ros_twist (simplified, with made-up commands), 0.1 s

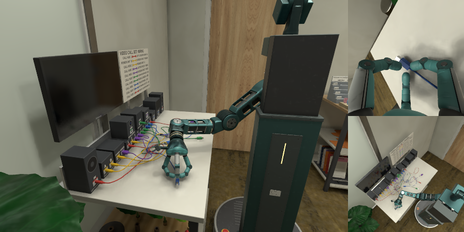R -356 429 21, -59 -14 -80, 77 19 -60, 21, tips 0 -19 136, 17 10 136, -16 9 136. Base. Camera -993 284 535, 91 22 -35, 23 -97 -1

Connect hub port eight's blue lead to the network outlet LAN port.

twist: {linear: {x: 0.003, y: -0.003, z: -0.037}, angular: {x: 0.00, y: 0.00, z: 0.15}}
gripper: {position: 0.021}
thumb: {thumb_x: 0.000, thumb_y: 0.000, thumb_z: 0.000}
index: {index_x: 0.000, index_y: 0.000, index_z: 0.000}
middle: {middle_x: 0.000, middle_y: 0.000, middle_z: 0.000}
cmd_vel: {linear: {x: 0.000, y: 0.000}, angular: {z: 0.00}}
